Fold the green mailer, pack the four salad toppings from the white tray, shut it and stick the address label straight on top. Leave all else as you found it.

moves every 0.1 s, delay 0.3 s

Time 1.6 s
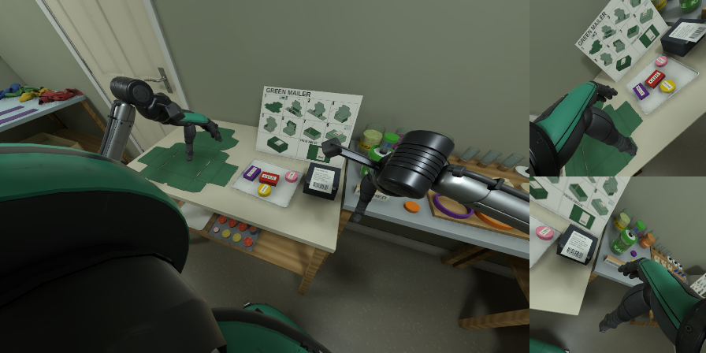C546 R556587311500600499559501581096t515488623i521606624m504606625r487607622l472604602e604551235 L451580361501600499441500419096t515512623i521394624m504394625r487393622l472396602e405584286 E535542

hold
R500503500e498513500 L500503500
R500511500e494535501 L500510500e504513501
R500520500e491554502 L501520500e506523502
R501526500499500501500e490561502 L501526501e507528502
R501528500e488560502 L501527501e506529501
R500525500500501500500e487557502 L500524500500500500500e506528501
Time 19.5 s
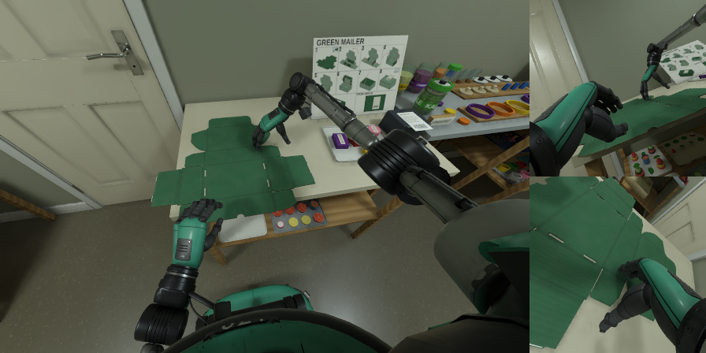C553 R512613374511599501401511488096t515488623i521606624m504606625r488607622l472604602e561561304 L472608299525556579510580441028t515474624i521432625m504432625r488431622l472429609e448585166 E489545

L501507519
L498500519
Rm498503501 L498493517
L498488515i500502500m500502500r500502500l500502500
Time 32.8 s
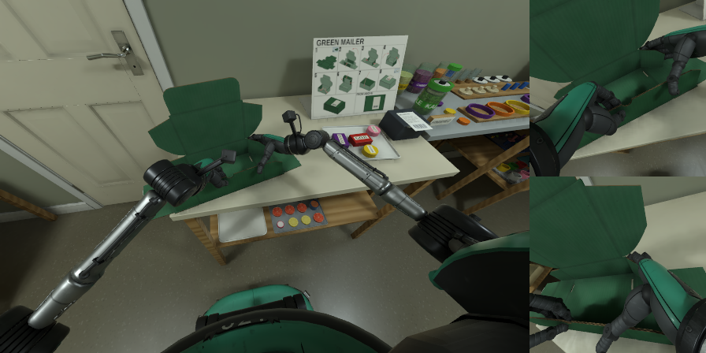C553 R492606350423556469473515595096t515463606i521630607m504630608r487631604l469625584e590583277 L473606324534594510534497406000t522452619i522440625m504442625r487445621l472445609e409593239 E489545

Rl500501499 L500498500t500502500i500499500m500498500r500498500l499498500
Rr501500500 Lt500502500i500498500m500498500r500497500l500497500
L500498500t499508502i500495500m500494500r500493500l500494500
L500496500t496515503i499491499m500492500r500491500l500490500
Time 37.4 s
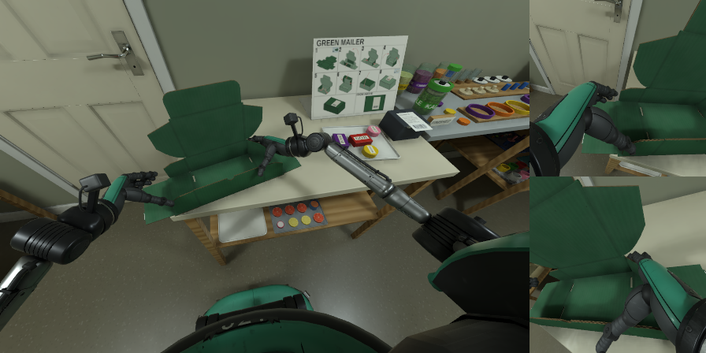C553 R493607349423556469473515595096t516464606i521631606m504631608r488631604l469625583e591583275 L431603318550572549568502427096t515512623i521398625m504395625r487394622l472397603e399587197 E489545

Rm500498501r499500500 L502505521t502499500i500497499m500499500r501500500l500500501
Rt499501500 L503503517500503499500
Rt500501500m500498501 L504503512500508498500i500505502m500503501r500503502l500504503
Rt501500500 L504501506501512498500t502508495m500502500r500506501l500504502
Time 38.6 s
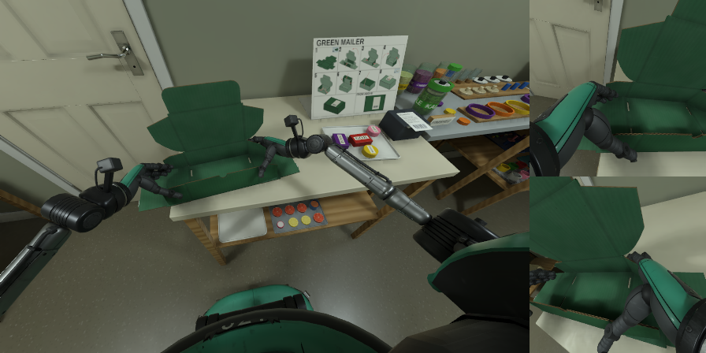C553 R493607349422556470473514595096t514463606i522629607m504630608r487630604l469625583e591584274 L436606327563568537552497415096t515517619i521400626m504398626r488396622l472397603e392583207 E489545

Rt500501501m499500500 L503500496499507500500t501499500i500499498m500505500r500505500l500502501
Ri498498501 L502500497499506500500t501501500i500500499m500500499r500503500l500503501
L502500498500505500500t500502498i500499500m500502500l500502501
L501499499500503500500t500511493i500497499m500502500r500502500l500502501
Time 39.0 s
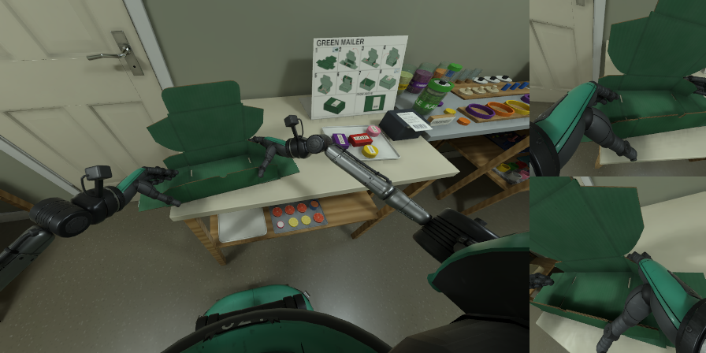C553 R493607349422555470473514595096t515463606i522629607m504629608r487630604l469625583e591584274 L439605322569567527539496408096t515518620i521405627m504402626r488401622l472400605e386575206 E489545

Rm500501500 L501500500500502500500t500505497i500501499
Lt500496503i500501499
Li500501499
Lt500493504i500501499
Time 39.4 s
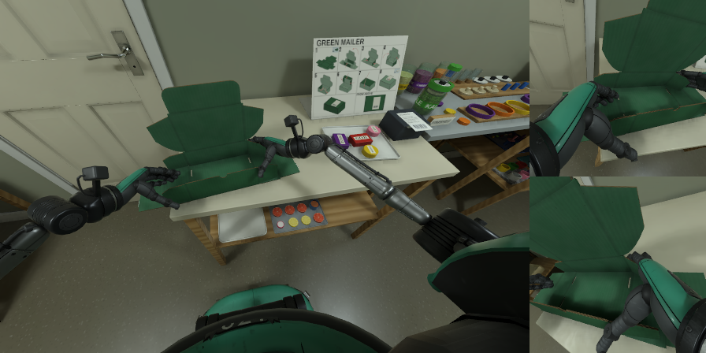C553 R493607348422555470473514595096t515464606i521629607m504630608r487630604l469625583e591584274 L440605321571567521533496406096t515521618i521402627m504404625r488404622l473405607e383572207 E489545

Ri499498501r500501500 Lt500496502
Lt500492503
Rr501500500 Lt500488503
Lt500487502
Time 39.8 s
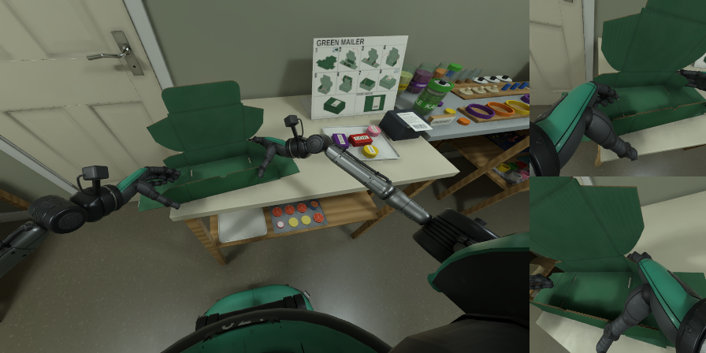C553 R493607348422555470473514595096t515464606i521629607m504631608r487631604l469625583e591584274 L440605321571567521532496405096t515517621i521405626m504406625r488405622l473405607e383572208 E489545

Ri499499501
Lt500495501i500502500m500501500
Lt500484502i500509501m500505500
Lt500498500i501500500m500501500
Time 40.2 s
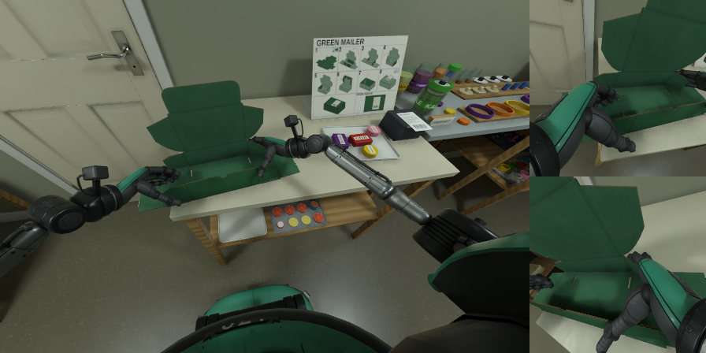C553 R493607348422555470473514595096t515464606i521629607m504631608r488631604l469625583e591584274 L440605321571567521532496405085t515505624i521406625m504406625r488405622l473405607e383572208 E489545

Rr499500500 Li500497500m500499500
Rt499501500
hold
Rt499501501
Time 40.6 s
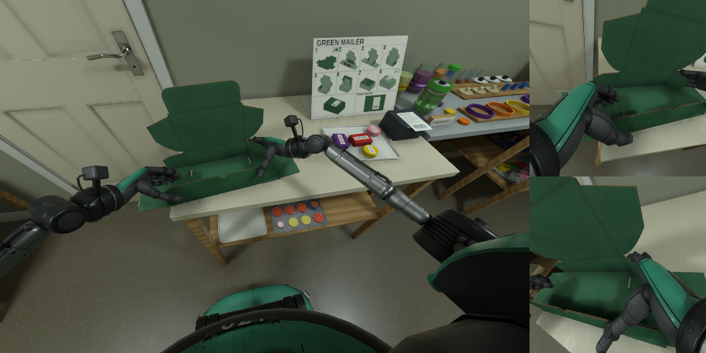C553 R493607348422556470473514595096t516464606i521630607m504631608r488631604l469625583e591584275 L440605321571567521532496405071t515495625i521409626m504408625r488405622l473405607e383572208 E489545

Rr500500501
hold
L501500502500498500500
Ri499498501 L502499505500496500500
Rr500499500 L505499508500494500500
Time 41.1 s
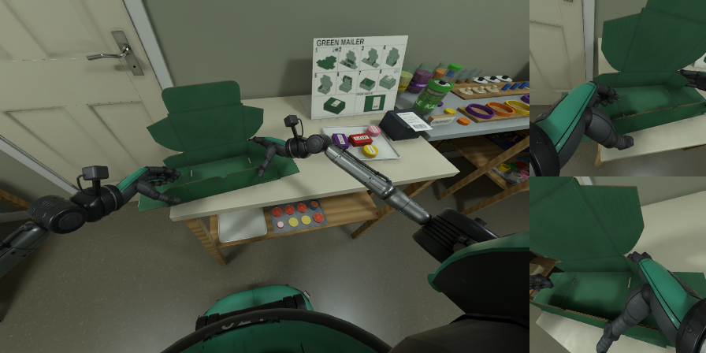C553 R493607348422556470473514595096t515464606i521630607m504631608r487631605l469625583e591584275 L440605321571567521532496405078t515500624i521406626m504406625r488405622l473405607e383572208 E489545

L507500511500492500500
L511500513500492500500
L515499514500493500500t500503500i500498500m500497500r500498500l500498499
L519499513501495500500
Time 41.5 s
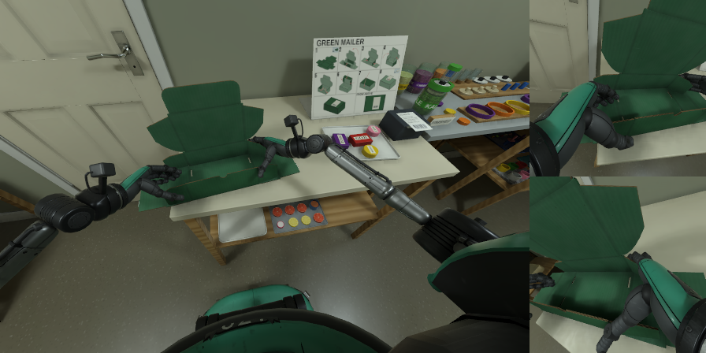C553 R493607348423556470473514595096t515464606i521630607m504631608r487631605l469625583e591584275 L441605324570567525538495408078t515500624i521406626m504406625r488406622l473405607e386575208 E489545

L519499511i500498500r500498500
Rt499501500r500500499 L518500509t500505500i500496500m500496500r500495500l499495498
Ri500499501 L516500508t500503500i500497500m500497500r500497500l499496498
L513500506t500505500i500495500m500495500r500495500l499495497
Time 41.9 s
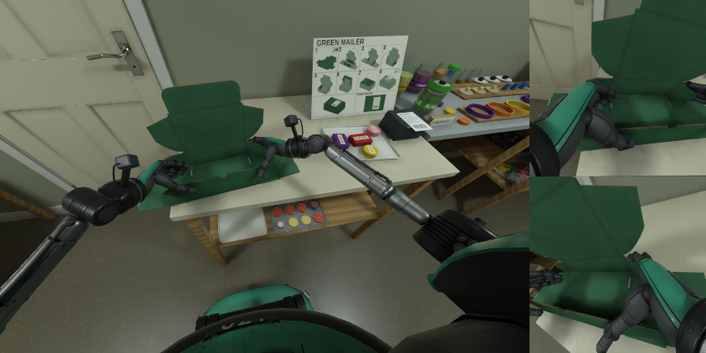C553 R493607348423556470473514595096t515464606i521630607m504631608r487630605l469625583e591584275 L448605330567567532546496411084t515503624i521404626m504404625r488404622l473404607e395587214 E489545

L509499505
Rr500501500 L506500503
hold
L496500498
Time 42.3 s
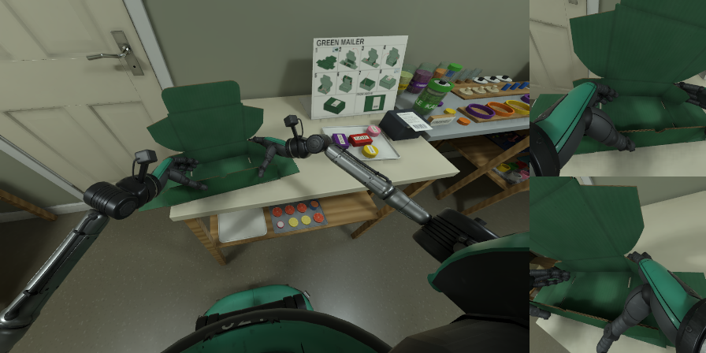C553 R493607348422556470473514595096t515463605i521630607m504631608r487630604l469625583e591584275 L454605332567567532546496411094t515508624i521398625m504399625r488399622l473402606e399590217 E489545

Rt499502502r500500501 L489499495e488491493
L480498491e482485487
Rr500499501 L474497488500501500500e480481482
L472497486
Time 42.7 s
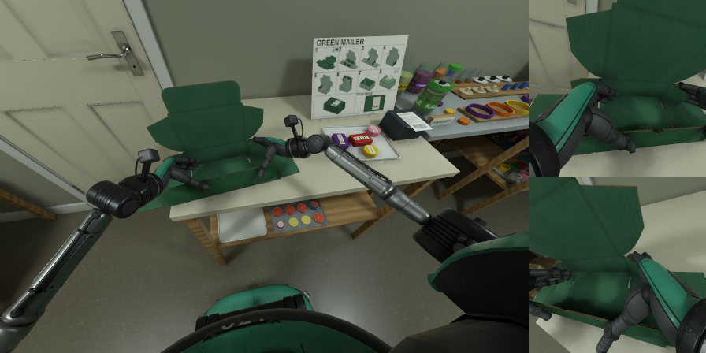C553 R493607348422556470473514595096t515463605i521630607m504631608r487632604l469625583e591583274 L453605332567567532546496411096t515509624i521398625m504398625r488398622l473402606e400591218 E489545

L474497487
Ri499498501 L480498490
L486499494
L493500497
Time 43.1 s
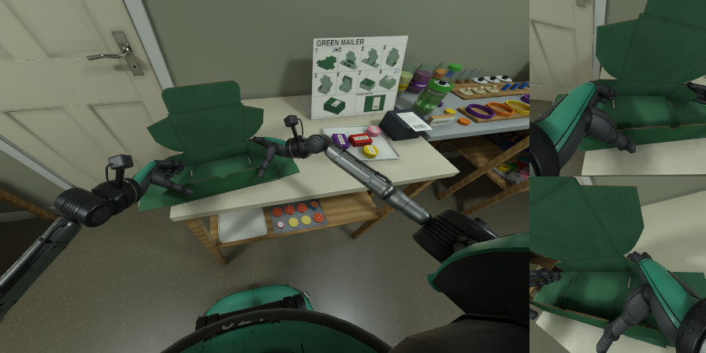C553 R493607349423556470473514595096t515464606i521630607m504631608r487631605l469625583e591584275 L443604327567567531546496411096t515509624i521398625m504398625r488398622l473402606e392584212 E489545

hold
hold
L498499499501501502500
L495498498502503505500t500497500i500503500m500503500r500502500l499500500
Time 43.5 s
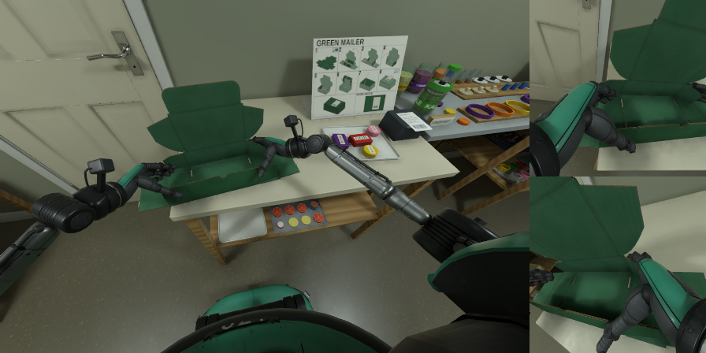C553 R493607349423556470473514595096t515464606i521630607m504631608r487631605l469625583e591584275 L438604325567567531545496411096t515509624i521398625m504398625r488398622l473402606e388578208 E489545

L490497497504506509500t500496501i500502501m500501500r500505500
L487496497505508512500t500486502i500507501m500504500r500506500l500501500
L483494495507510515500t500496500i500504500m500504500r500503500l500502501
L481494494508511518500t500496499i500506499m500507500r500505500l500503501
L479494493508512519500t500500499i500507499l499503501
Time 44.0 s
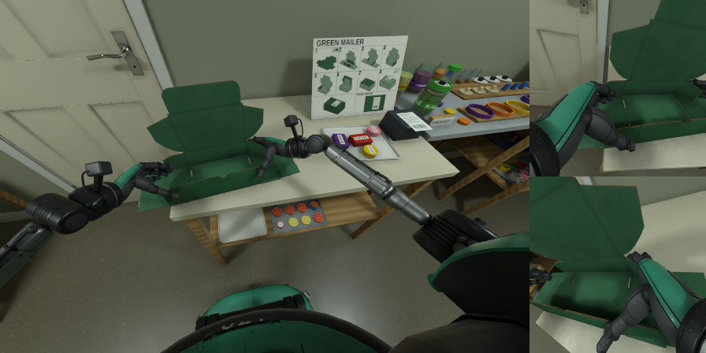C553 R493607349423556470473514595096t515464606i521630607m504631608r487631605l469625583e591584275 L436603324564570531542502409091t515506624i521400626m504400625r488400622l473404606e386575207 E489545

L479494494508513519500t500497499i500504499m500507500r500507500l500504501
L480493494508513520500t500496500i500505500l500505501
Rr501499500 L482493493508513520500t500494500i500506500m500507500r500506500l500506501e491466496
Ri499499501 L483494493508513519500t500495500i500506500r500505500l500506500e496477493
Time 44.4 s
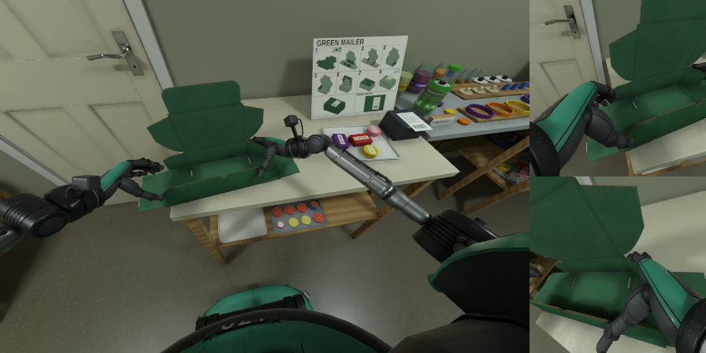C553 R493607349423556470473514595096t515464606i521629607m504631608r487631605l469625583e591584275 L427601322550581530524521405077t515499625i521408625m504406625r488406622l473408608e378562205 E489545

Rr500500499 L482495494508513518500t500493500i500507500m500507500r500507500l500505500e499487490
L481496494509512517500t500490500i500505500r500506500l500505500e501491489
Rt498501500 L481498493509512515500t500489500i500507500m500507500r500507500l499506500e503497487
L483501494508511511500t500490500m500510500e504502488
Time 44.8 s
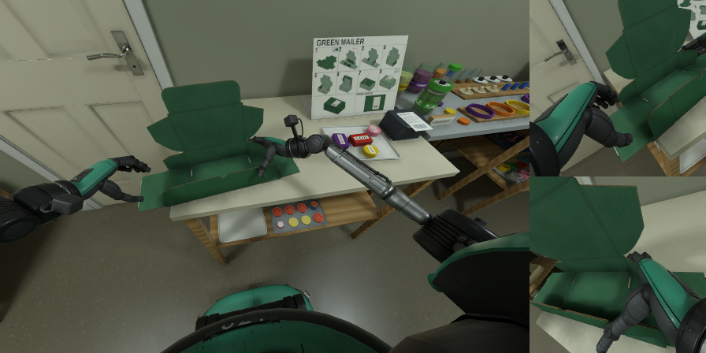C553 R493607348422556470473514595096t515464606i521630607m504631608r488630605l469625583e591584275 L419599319531589533498536407064t515494625i521415625m504413625r488413622l473415609e374547203 E489545

L484505494506510506500t500497500i500505500m500505500r500505500l500505500
Rr500500501 L485508493506510503500t500497500i500505500m500505500r500505500l500506500
L486511492507512500500t500497500i500505500m500505500r500505500l500506500e515538486
L489512492508515497500t500493500i500507500m500509500r500508500l500505500e520548490
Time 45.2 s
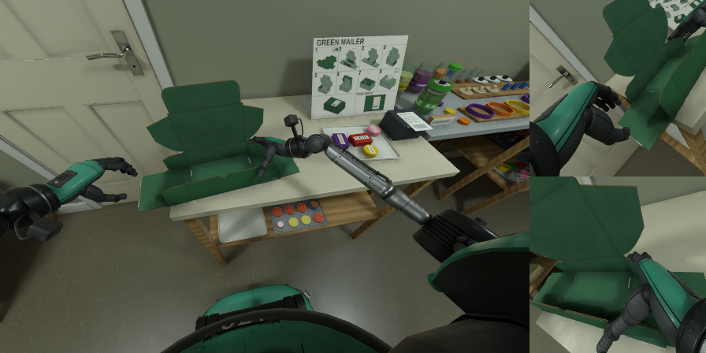C553 R493607348423556470473514595096t515463606i521630607m504631608r488631604l469625583e591584275 L411598317519590540474544414045t515482625i521423625m504422625r488421622l472422609e375546198 E489545

Rt499502501 L490513492509516495500t500496500i500504500m500505500r500505500l500505500e521548499
Rt499502501 L490513492509516494500t500493500i500507500m500505500r500508500l500505500e519541505
Rt499502502 L491513493508514495500m500505500l500505500e514530509
L492511494507512496500t500495500i500505500m500505500r500505500l500504500e508520511
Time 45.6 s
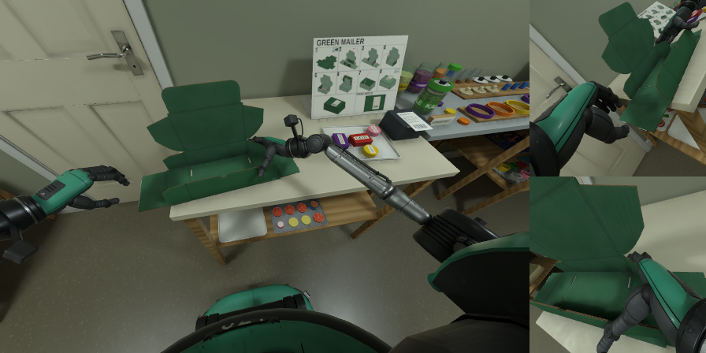C553 R493607348423556470473514595096t515463605i521630607m504631608r488631604l469625583e591583275 L405601314526585545460553425033t515478625i521429625m504430625r488427622l472429609e381559193 E489545

Ri500498501 L494508496505508497500t500495500i500504500m500504500r500504500
L496505497503505498500t500491498i500504499m500502499
Lt500499500i500501500m500501500r500501500
Rt499502501 Lt500496499i500502500m500502500r500501500
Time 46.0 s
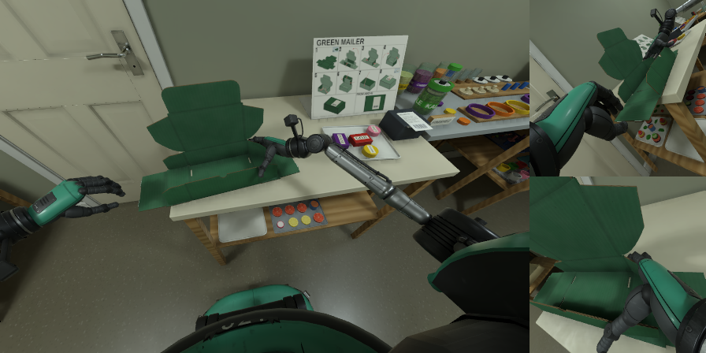C553 R493607348423556470473514595096t515464606i521630607m504631608r488631604l469625583e591583275 L402606311542576549451565442020t515471625i521436625m504436626r488435622l472435609e387573196 E489545

Rr499500500 Lt500503501i500498501m500500501
Ri500499501 Lt500501500i501500500
hold
Li500501500m500500499
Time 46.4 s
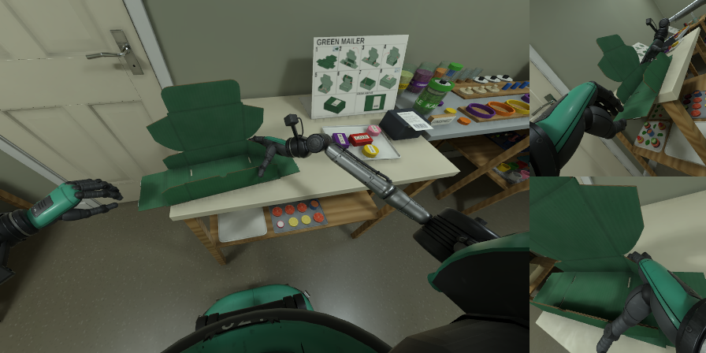C553 R493607348423556470473514595096t515464606i521630607m504631608r487631604l469625583e591583275 L401607310546574549450567446014t515467624i521438625m504439626r488438622l473436609e388575197 E489545

L499500500
hold
Rr501500500
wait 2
R500501499t499501501
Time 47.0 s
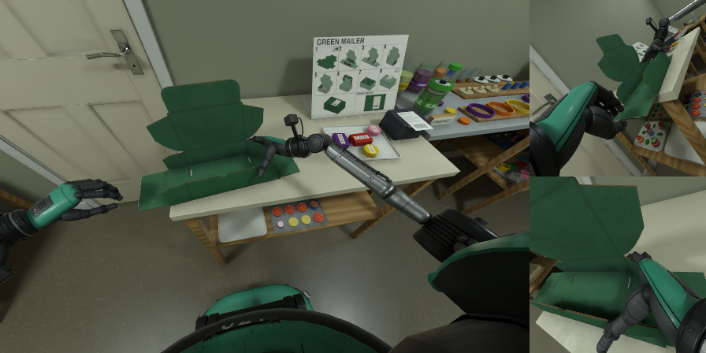C553 R493607348423556470473514595096t515464606i521630607m504631608r488631604l469625583e591583275 L401607310546574549450567446013t515467624i521439625m504439625r488438622l473436609e388575198 E489545

R501501498
R501501497
R501500496t499501501
Ri499498502
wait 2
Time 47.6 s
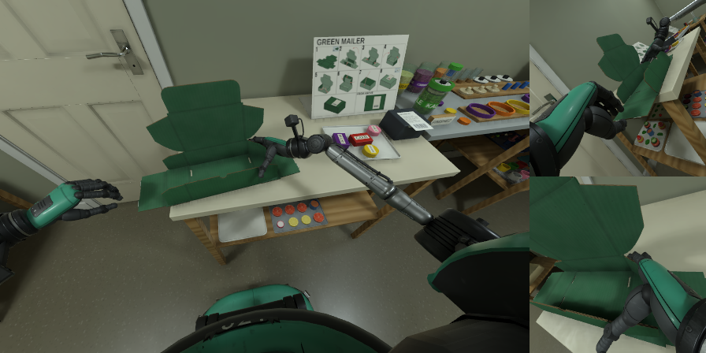C553 R493607348423556470473514595096t515464606i521630607m504631608r488631604l469625583e592583274 L401607310546574549450567446013t515467624i521439625m504439625r488438622l473436609e388575197 E489545

hold
R501501498i499497501
hold
R501501497
R501501497t498501501
hold
